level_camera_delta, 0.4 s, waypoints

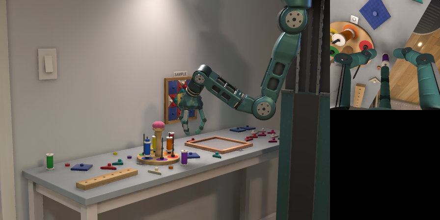R 106 350 1786, 0 100 0, 57 0 -82, 38, tips 0 -27 152, 24 14 152, -23 14 153. Base. Camera 481, 0 15 99, 100 -1 0

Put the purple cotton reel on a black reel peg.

R484511459500500501499t500500500i500500500m500500500 B500500500
